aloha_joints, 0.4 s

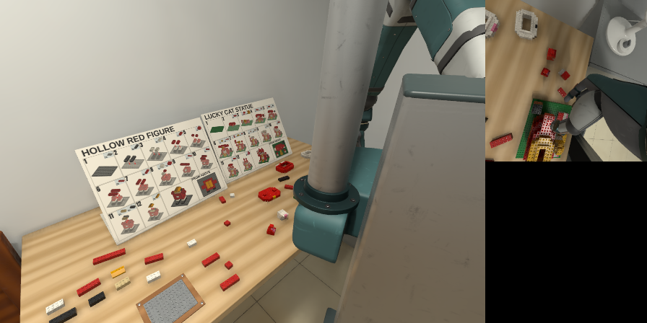R joints -23 48 103 32 69, 484 220 114, -45 42 -79, 53 -59 -61, 32, tips 15 14 124, 15 79 125, 6 43 74. Torso joints 806. Base. Camera -351 130 533, 75 46 -47, 51 -86 -3
[-0.400, 0.837, 1.793, 0.551, 1.206, 0.33, 0.015, 0.014, 0.124, 0.015, 0.079, 0.125, 0.006, 0.043, 0.074, 0.806, 0.000, 0.000, 0.000]

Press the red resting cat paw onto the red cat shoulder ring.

[-0.362, 0.977, 1.547, 0.883, 1.720, 0.33, 0.015, 0.014, 0.124, 0.015, 0.079, 0.125, 0.006, 0.043, 0.075, 0.806, 0.000, 0.000, 0.000]
